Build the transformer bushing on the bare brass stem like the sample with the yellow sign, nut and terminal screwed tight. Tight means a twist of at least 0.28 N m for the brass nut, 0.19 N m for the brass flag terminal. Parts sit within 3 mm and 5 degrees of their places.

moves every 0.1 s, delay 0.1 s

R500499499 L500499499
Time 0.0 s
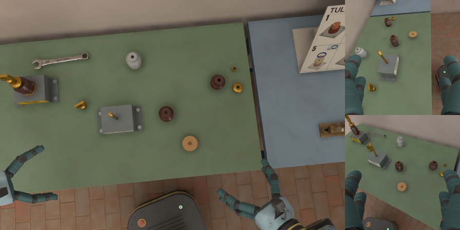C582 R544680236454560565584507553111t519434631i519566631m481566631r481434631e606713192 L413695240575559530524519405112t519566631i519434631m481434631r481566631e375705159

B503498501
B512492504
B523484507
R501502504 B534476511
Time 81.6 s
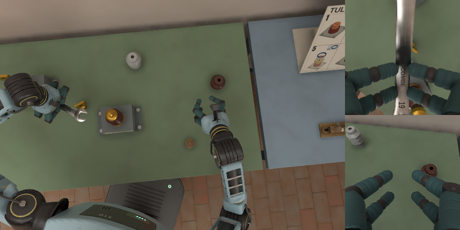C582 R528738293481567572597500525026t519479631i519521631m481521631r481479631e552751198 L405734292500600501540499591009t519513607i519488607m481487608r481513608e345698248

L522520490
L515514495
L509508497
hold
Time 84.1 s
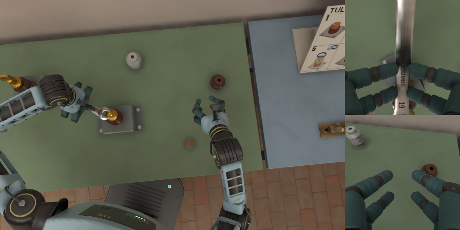C582 R528738294481567572597500525026t519479631i519521631m481521631r481479631e552751198 L420744296500600500541500591009t519513607i519488607m481487608r481513608e356709261

L508499503500505500500
L506498501500503500500
hold
hold
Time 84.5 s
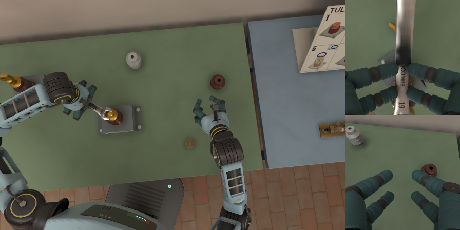C582 R528738293481567572597500525026t519479631i519521631m481521631r481479631e552751198 L423744297500600500547500588009t519513607i519488607m481487608r481513608e358709262

hold
L502499498
L504499497
L506500497
L507500496
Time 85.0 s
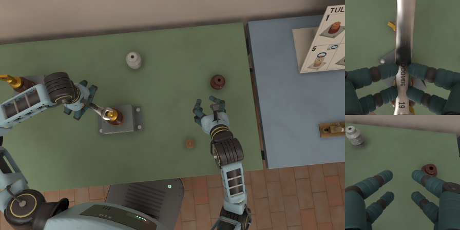C582 R528738294481567572597500525026t519479631i519521631m481521631r481479631e552751198 L424744297500600500547500588009t519513607i519488607m481487608r481513608e358710263

L506499497
L505499498
L505499502500504500500
L507499505500509500500
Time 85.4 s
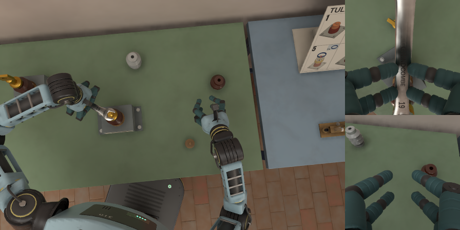C582 R528738294481567572597500525026t519479631i519521631m481521631r481479631e552751198 L425744296500600500547500588009t519513607i519488607m481487608r481513608e359710263

L510499509500514500500e509496509
L512499511501518500500e509492510
L512498510501517500500
L511498508501515500500
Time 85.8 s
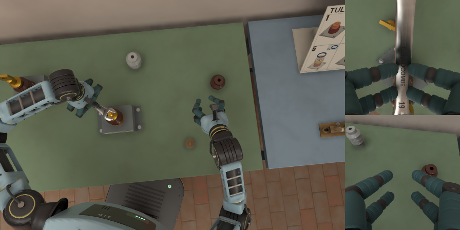C582 R527738294481567572597500526026t519479631i519521631m481521631r481479631e552751198 L427745299500600500558500581009t519513607i519488607m481487608r481513608e361709265

hold
L506499501501505500500
hold
hold
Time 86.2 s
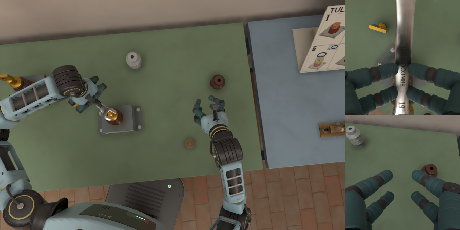C582 R527738294481567572597500525026t519479631i519521631m481521631r481479631e552751198 L429745302500600500569500572009t519513607i519488607m481487608r481513608e363709267

hold
L506498501500505500500
L509498504500510500500
L511498505501513500500
L511498504501513500500
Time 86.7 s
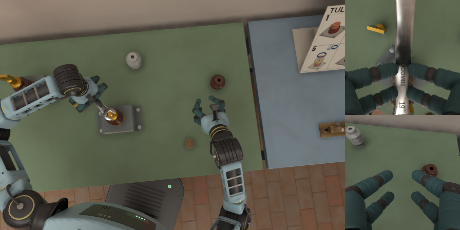C582 R528738294481567572597500525026t519479631i519521631m481521631r481479631e552751198 L430745303500600500574500568009t519513607i519488607m481487608r481513608e365709268

L509498502501509500500
hold
hold
hold
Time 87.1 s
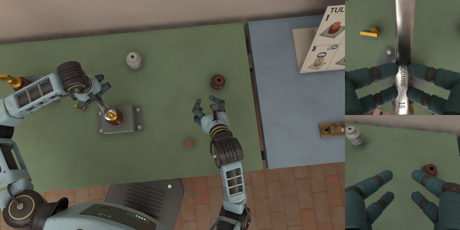C582 R528738294481567572597500525026t519479631i519521631m481521631r481479631e552751198 L431745304500600500579500561009t519513607i519488607m481487608r481513608e366709269

hold
L502498496501499500500
L500498495501497500500
L499499495
L499499496500498500500
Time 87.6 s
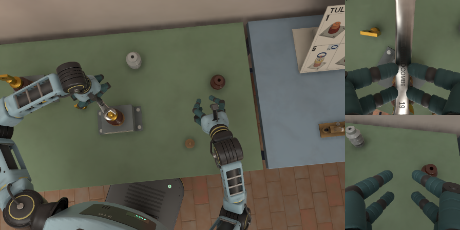C582 R528738294481567572597500525026t519479631i519521631m481521631r481479631e552751198 L431744304501600500578499562009t519513607i519488607m481487608r481513608e365709269

L498499498
L497499500
L495498502
L493498504
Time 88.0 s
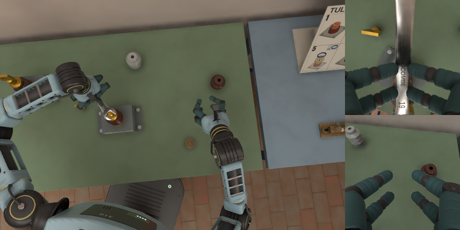C582 R528738293481567572597500525026t519479631i519521631m481521631r481479631e552751198 L430744304501600500578500563009t519513607i519488607m481487608r481513608e365709269

L490499506
L489499507
L487499508
L486498509
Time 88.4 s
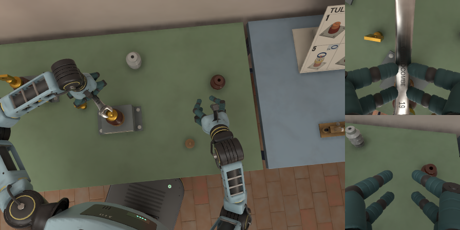C582 R528738294481567572597500525026t519479631i519521631m481521631r481479631e552751198 L427744307501600500578500563009t519513607i519488607m481487608r481513608e363708267

L484498511
L482497513501501500500
L478498518501507500500
L474500522500513501500
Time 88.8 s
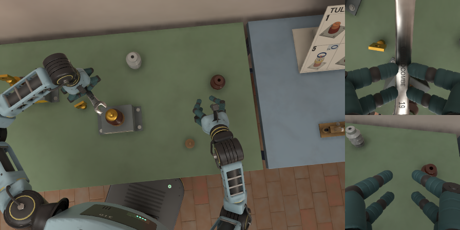C582 R528738294481567572597500526026t519479631i519521631m481521631r481479631e552751198 L421744311501600500579499561009t519513607i519488607m481487608r481513608e361707266

L471503526500520501500t500487490m500520479
L472506527500526501500
L473509527501530500500
L475510525501532500500
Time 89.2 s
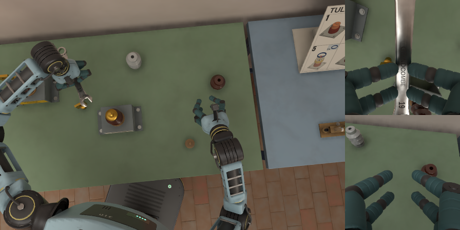C582 R528738294481567572597500525026t519479631i519521631m481521631r481479631e552751198 L411746320500600499592500538009t519513607i519488607m481487608r481513608e360707265

L477511523501533500500
L479511522501534500500
L481511520501534500500
L482512519501534500500
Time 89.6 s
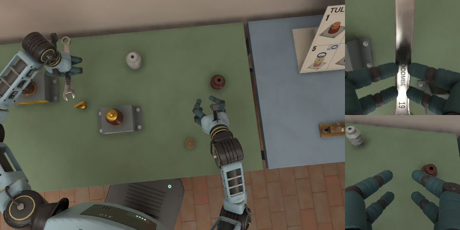C582 R528738294481567572597500525026t519479631i519521631m481521631r481479631e552751198 L404750328501600499600499501009t519513607i519488607m481487608r481513608e361707266

L483512517501534501500
L483513517501534501500
L483513516501534500500
L483514515501533500500
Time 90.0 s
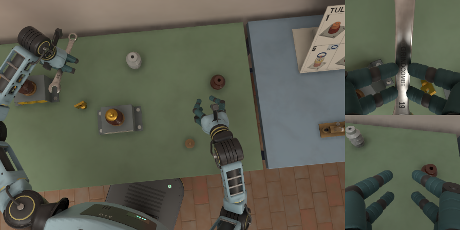C582 R528738294481567572597500525026t519479631i519521631m481521631r481479631e552751198 L398755335500600500593500462009t519513607i519488607m481487608r481513608e362707267

L483515514501533500500
L483516514501533500500
L483517514500534501500
L482519514500534501500
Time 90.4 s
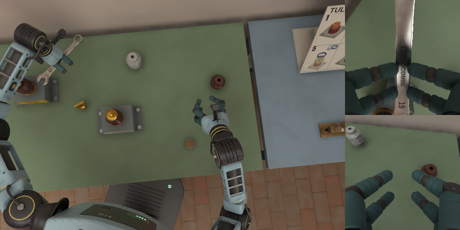C582 R528738294481567572597500525026t519479631i519521631m481521631r481479631e552751198 L393760339501600500575499434009t519513607i519488607m481487608r481513608e364708268

L482522513501534500500
L481525513501533500500
L481529512501532500500
L482532511501529500500
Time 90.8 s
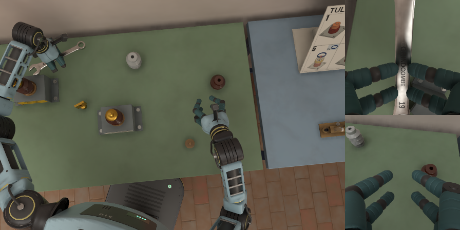C582 R528738294481567572597500525026t519479631i519521631m481521631r481479631e552751198 L386769345501600499540499408009t519513607i519488607m481487608r481513608e368710270

L485533510501523500500
L488533507501516501500
L493529504
L496524502
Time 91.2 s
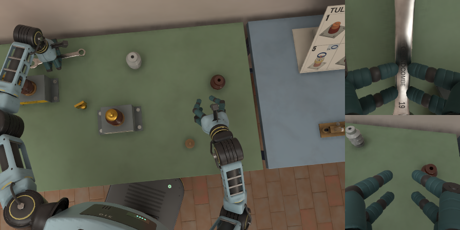C582 R528738294481567572597500525026t519479631i519521631m481521631r481479631e552751198 L381781348501600500519499402009t519513607i519488607m481487608r481513608e373713272

L498517500
L500511499
L501507498
L501505499
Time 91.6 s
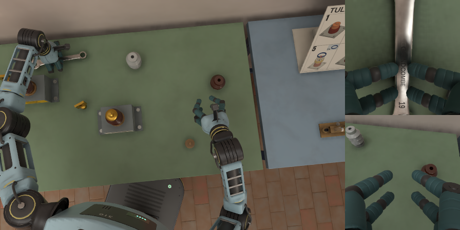C582 R528738294481567572597500525026t519479631i519521631m481521631r481479631e552751198 L381786348500600500518500402009t519513607i519488607m481487608r481513608e375715273

L501503499500500500500
hold
hold
hold
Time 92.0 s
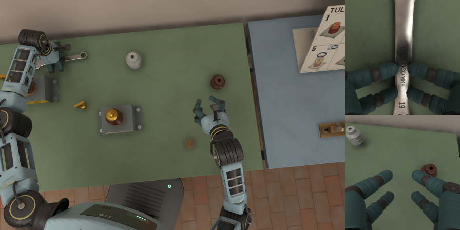C582 R528738293481567572597500525026t519479631i519521631m481521631r481479631e552751198 L381787348500600500518500402009t519513607i519488607m481487608r481513608e376715273

L500501498t500490493i500516486m500517485r500483486
Lt500497498i500506496m500506496r500494496
Lt500501500i500499500m500499500r500501500
L500500498t500503500i500497500m500497500r500503500
Lt500506500i500494500m500494500r500506500
L500499499t500509501i500490501m500491501r500510501
L500496499t500507501i500492501m500493501
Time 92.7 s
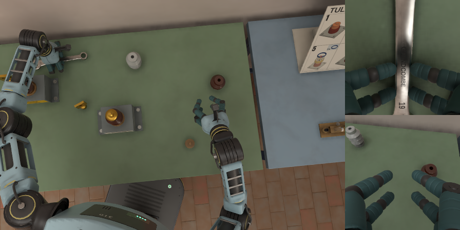C582 R528738294481567572597500525026t519479631i519521631m481521631r481479631e552751198 L381787348500600500518500402021t519519608i519482607m481482608r481518608e376716273

L500492498t500503501i500495501m500496501r500504501
L500488498t500501501i500498501
L500484498
L501480499
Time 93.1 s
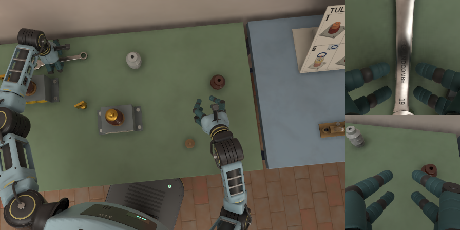C582 R528738294481567572597500525026t519479631i519521631m481521631r481479631e552751198 L380784348500600500519500402029t519523609i519478608m481478609r481523609e375714273

L501477498
L501477495
L501478492
L501484492
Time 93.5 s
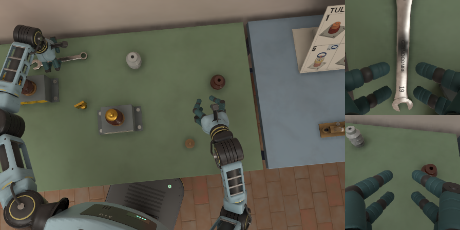C582 R528738294481567572597500525026t519479631i519521631m481521631r481479631e552751198 L381777347500600500518500402029t519523609i519477609m481478609r481522609e371712272

hold
hold
hold
hold
hold
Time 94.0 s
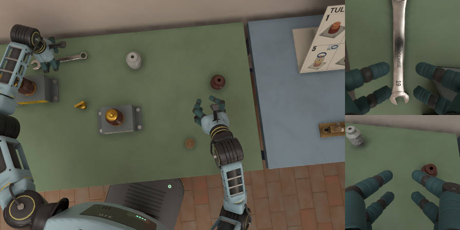C582 R528738294481567572597500525026t519479631i519521631m481521631r481479631e552751198 L381775346500600500518500402029t519523609i519477609m481478609r481522609e369711271

hold
hold
L501499499
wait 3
R501498499 L500497499
R501494499e500494501 L500493499e502494501
R501487499e500486500 L500486499e502486501
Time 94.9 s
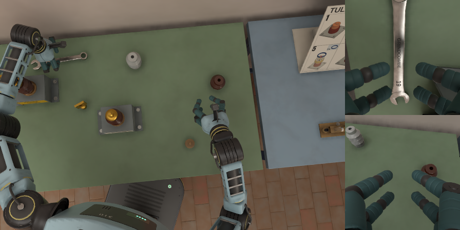C582 R528738294481567572597500526026t519479631i519521631m481521631r481479631e552751198 L381775346500600500518500402029t519523609i519477609m481478609r481522609e370711271

R500479498e500478500 L501478498e502478501
R500472498e500473502 L501471498e501474501
R500467498e501471504 L501466498e501472501
R500468499e501471504 L500467499e501472501
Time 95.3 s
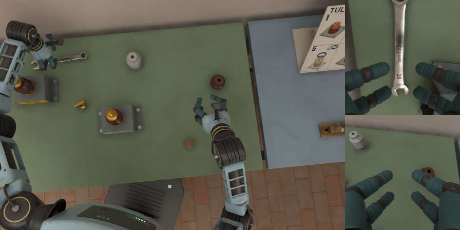C582 R528729293481567572597500525026t519479631i519521631m481521631r481479631e553743198 L381766346500600500518500402029t519523609i519477609m481478609r481522609e369703271

R501470499e500472503 L500470499e502472501
R501472499e500473501 L500472499e502473501
R501472499e500473501 L501472498e502473501
R500472499e500473501 L501472498e502473501
